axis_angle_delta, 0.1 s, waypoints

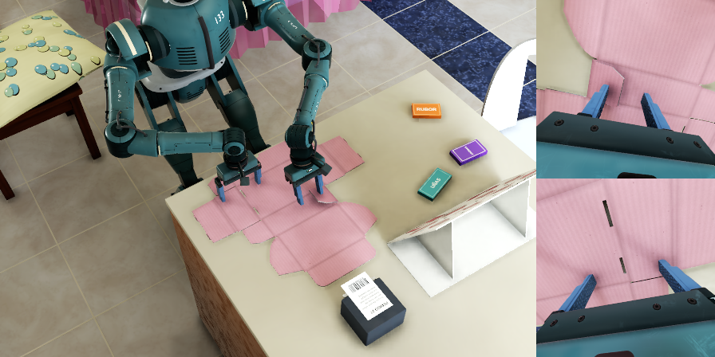R 483 -103 15, 0 0 -100, 0 -100 0, 110. L 629 48 37, 25 1 -97, 3 -100 0, 58. Base. Camera 1572 -580 1536, -55 29 -78, 52 86 -5

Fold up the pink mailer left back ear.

right position: 0.0 0.0 -0.9; rotation: -0.29 0.41 0.86 0.5; gripper: 11.0
left position: 0.5 4.8 0.6; rotation: -0.14 0.96 0.26 0.2; gripper: 2.6
base: 0.1 0.0 0.0
